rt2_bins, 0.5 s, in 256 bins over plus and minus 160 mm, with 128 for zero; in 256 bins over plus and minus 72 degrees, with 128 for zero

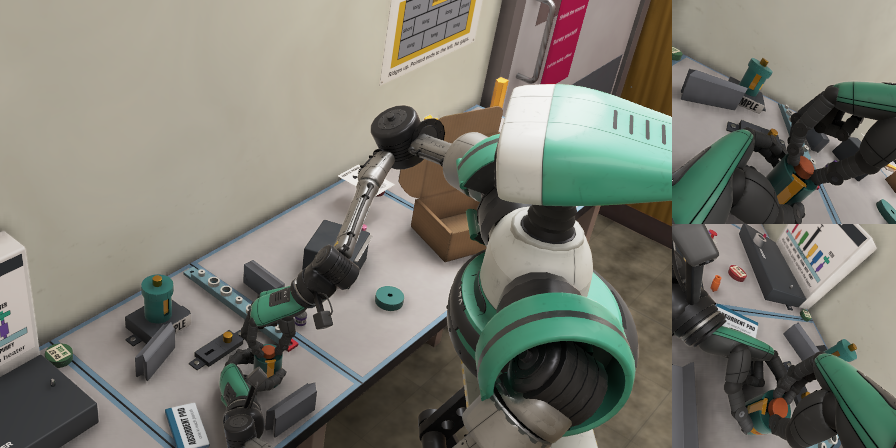R 389 -151 82, 0 -6 -100, 100 3 0, 18, tips 14 29 125, 24 61 125, 6 63 125, -10 42 56, -22 41 51. L 391 -151 38, -54 -78 -30, -82 57 0, 46, tips 16 -15 124, 24 -76 125, 6 -77 125, -10 -43 56, -22 -42 51. Base. Camera 345 1024 1220, -3 -81 -58, -100 -3 9

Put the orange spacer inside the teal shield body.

0 128 128 128 128 128 128 174 127 121 128 128 135 128 128 135 128 128 128 130 128 128 130 128 128 128 128 128 128 170 128 128 128 128 128 128 128 128 128 128 128 128 128 128 128 128 128 128
